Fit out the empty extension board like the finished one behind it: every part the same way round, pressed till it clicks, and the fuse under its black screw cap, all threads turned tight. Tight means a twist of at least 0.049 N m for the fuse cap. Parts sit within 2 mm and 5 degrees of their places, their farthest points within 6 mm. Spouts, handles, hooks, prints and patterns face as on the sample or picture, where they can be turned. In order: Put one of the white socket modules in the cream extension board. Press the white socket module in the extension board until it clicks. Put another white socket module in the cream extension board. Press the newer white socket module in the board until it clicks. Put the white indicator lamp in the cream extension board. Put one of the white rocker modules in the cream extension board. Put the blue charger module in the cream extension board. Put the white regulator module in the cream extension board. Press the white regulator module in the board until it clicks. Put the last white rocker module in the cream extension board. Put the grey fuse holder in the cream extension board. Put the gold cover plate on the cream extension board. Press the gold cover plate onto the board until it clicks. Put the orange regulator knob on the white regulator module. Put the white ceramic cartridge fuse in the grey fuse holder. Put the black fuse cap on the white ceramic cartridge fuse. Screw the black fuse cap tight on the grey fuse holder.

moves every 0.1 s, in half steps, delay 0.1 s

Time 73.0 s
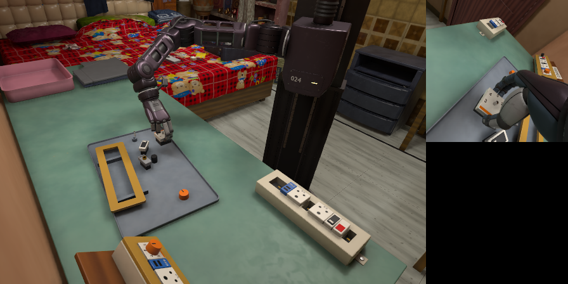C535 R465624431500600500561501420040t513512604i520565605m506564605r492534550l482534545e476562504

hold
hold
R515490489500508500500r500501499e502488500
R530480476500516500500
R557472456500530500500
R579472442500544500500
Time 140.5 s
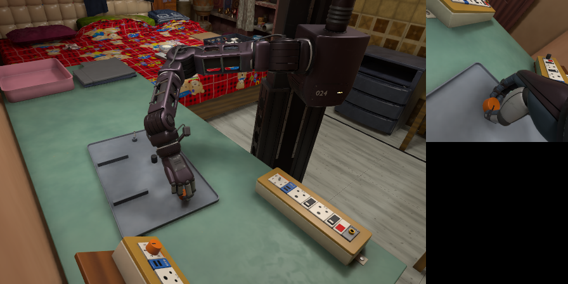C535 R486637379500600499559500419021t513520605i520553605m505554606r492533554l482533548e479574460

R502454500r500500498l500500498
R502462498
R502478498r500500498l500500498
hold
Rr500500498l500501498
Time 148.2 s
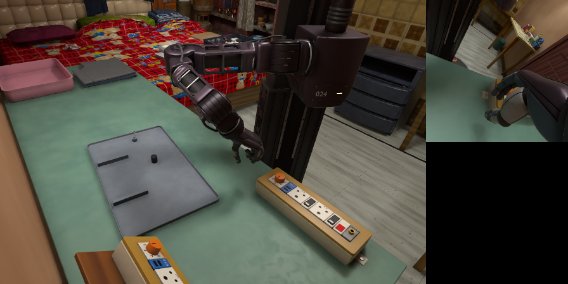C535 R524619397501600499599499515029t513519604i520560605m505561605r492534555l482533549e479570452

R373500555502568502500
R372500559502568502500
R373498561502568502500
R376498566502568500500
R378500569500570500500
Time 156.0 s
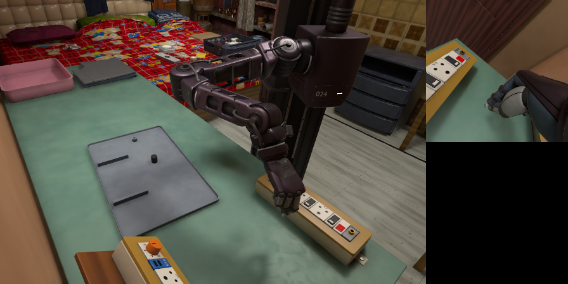C535 R548615349500600494552494415000t512534604i520540605m505545605r492534553l482533548e488575418

R641504483498488502500
R628508486498488500500
R594512491498490500500
R562514496
R531510501
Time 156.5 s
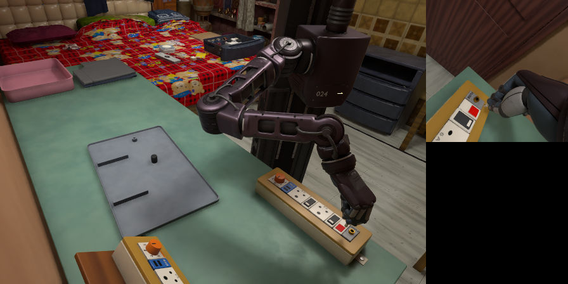C535 R581617344500600493561494421000t512534604i520540605m505545605r492534553l482533548e507585397

hold
hold
hold
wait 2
R499500504
hold
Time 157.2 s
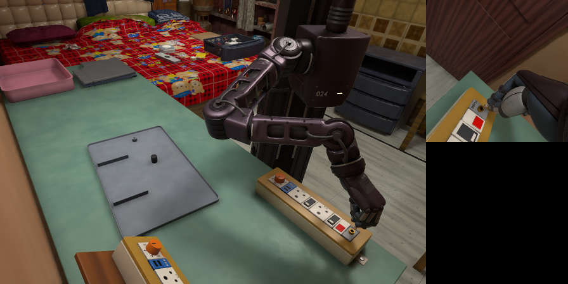C535 R585618344501600492562493422000t512534604i520540605m505545605r492534553l482533548e510586395

hold
R502498502
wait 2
R503502503499498504500
R503506503499498506500
R503508503499500506500
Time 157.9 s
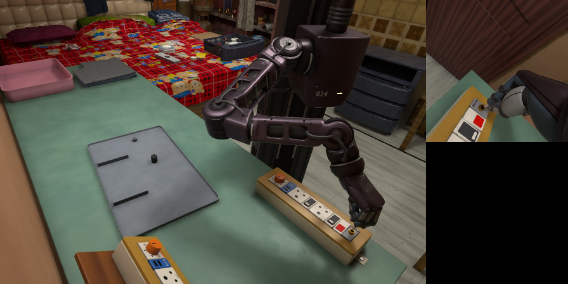C535 R584618345499600492562494422000t512534604i520540605m505545605r492534553l482533548e510586395

R502510502
R502512502
R502514502
R502514502
R502516502
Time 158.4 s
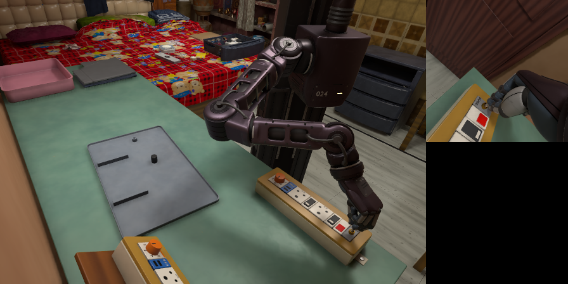C535 R584622345497600492562495422000t512534604i520540605m505545605r492534553l482533548e510587395

R502514502
R502512500
R502506500
hold
hold
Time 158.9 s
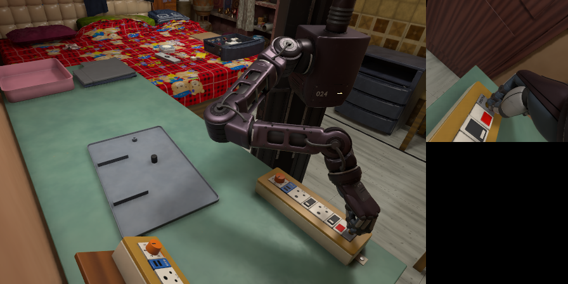C535 R584624345497600492562495422000t512534604i520540605m505545605r492534553l482533548e510589396

Rl500500499
R502496502t501500500i501504501m500501500l500501500
Rt500493500i501511502m500507500r500500502l500500501
Rt500488500i500514500m500511499
Ri500516500m500510499l500499502
Ri500513498m500507500r500500501l500500501
Ri500506499m500502500
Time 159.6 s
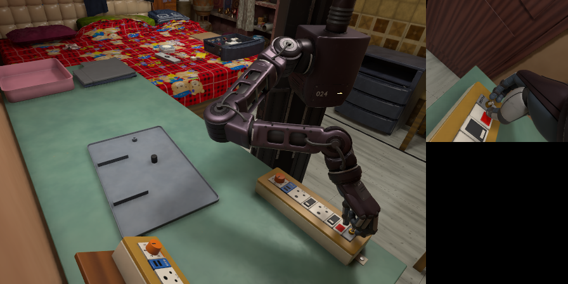C535 R584624345497600491562495422018t512524604i520554605m505556605r492534555l482533549e510589396

Ri500501500
hold
R502494500t500488500i500510500m500511500
R502486500t500489500
R489476504t500491500
R468470507i500503500
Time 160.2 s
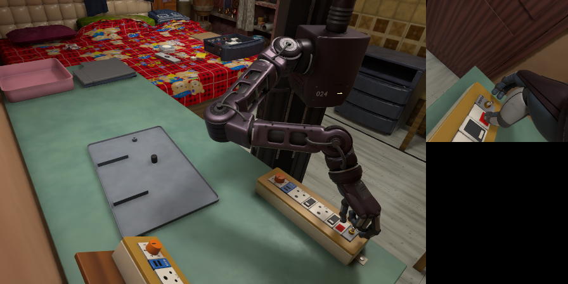C535 R584623345497600491562495422037t512514604i520565605m505565605r492534555l482533550e510588395

R434476512502502500500e447468535
R402486517
R376494521502502498500
R363498524502502498500
R360500528502504498500
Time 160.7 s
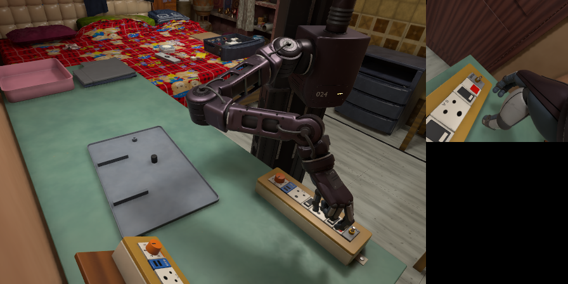C535 R566619348498600492561495421044t512511604i520567605m505568605r492534555l482533550e497581406

R361500532502504500500
R364498539504504501500
R369498544
R373500551502504498500
R376500556502504500500
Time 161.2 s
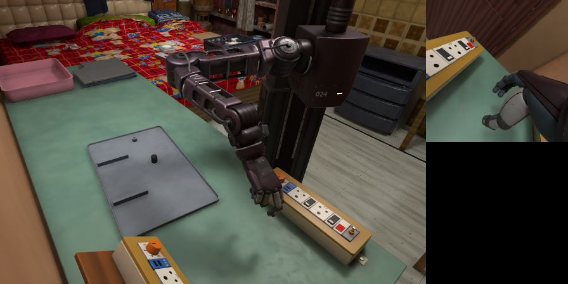C535 R534618355498600494559497419044t512511604i520567605m505568605r492534555l482533550e482568432

R379500563502504500500
R386500570504502501500e497452585
R388498577504502499500e502466582
R393498584502502498500e506476583
R395500591502504498500e508488580
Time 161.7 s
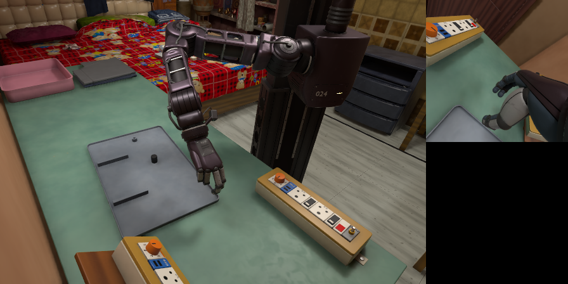C535 R500618373499600496557498418044t512511604i520567605m505568605r492534555l482533550e479555455

R402500597
R405502601504502501500
R406504608504502501500
R410516605504502501500
R420536599504502501500
